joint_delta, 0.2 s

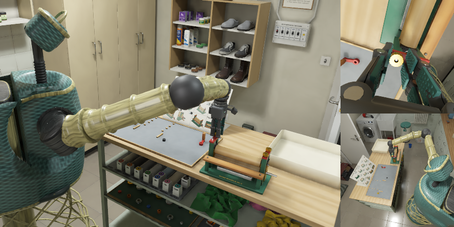R joints 126 39 47 94 -63 -72 100, 798 -261 193, 0 0 -100, -86 -50 0, 27. Torso joints 629. Base. Camera -106 -1324 908, 46 78 -41, 87 -49 4

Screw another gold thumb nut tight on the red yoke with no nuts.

R485509526500483486304500 T499 B500500500
